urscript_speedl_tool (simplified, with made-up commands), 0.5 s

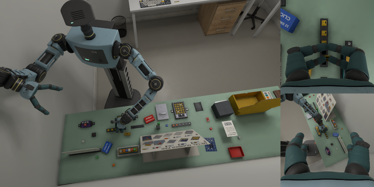R -475 655 309, 63 76 -16, -29 4 -96, 112, tips 19 -66 131, 19 66 131, -19 66 131, -19 -66 131. L -257 1191 314, -50 87 -6, -12 0 99, 0, tips 19 6 109, 19 -8 108, -19 -10 109, -19 10 109. Base. Camera 2055, -6 89 45, 100 6 0

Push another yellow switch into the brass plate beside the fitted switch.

right: speedl(in_tool([0.001, -0.002, 0.000, 0.00, 0.00, 0.00]), a=5)
right: rq_move(0)
right: set_thumb([0.000, 0.000, 0.000])
right: set_index([0.000, 0.000, 0.000])
right: set_middle([0.000, 0.000, 0.000])
right: set_ring([0.000, 0.000, 0.000])
left: speedl(in_tool([-0.103, 0.121, -0.074, 0.01, 0.22, 0.00]), a=5)
left: rq_move(255)
left: set_thumb([0.000, 0.000, 0.000])
left: set_index([0.000, 0.000, 0.000])
left: set_middle([0.000, 0.000, 0.000])
left: set_ring([0.000, 0.000, 0.000])
set_base([0.000, 0.000, 0.000])
